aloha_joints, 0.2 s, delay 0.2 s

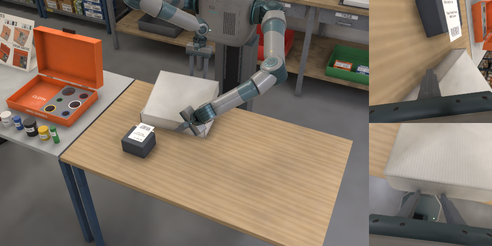R joints 115 10 -115 142 -97 63 125, 358 -30 945, 14 1 -99, 10 -99 0, 60. L joints 85 24 -108 69 -42 54 9, 681 16 853, -16 -65 -74, -18 -72 67, 0. Torso joints 692. Base. Camera 1958 737 2183, -66 -35 -66, -45 89 -3
[1.487, 0.418, -1.886, 1.205, -0.738, 0.944, 0.158, 0.00, 2.015, 0.172, -2.001, 2.482, -1.693, 1.099, 2.176, 0.47, 0.692, 0.000, 0.000, 0.000]

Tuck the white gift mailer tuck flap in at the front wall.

[1.488, 0.418, -1.886, 1.205, -0.738, 0.946, 0.159, 0.00, 2.022, 0.179, -2.010, 2.460, -1.681, 1.088, 2.142, 0.47, 0.691, 0.000, 0.000, 0.000]
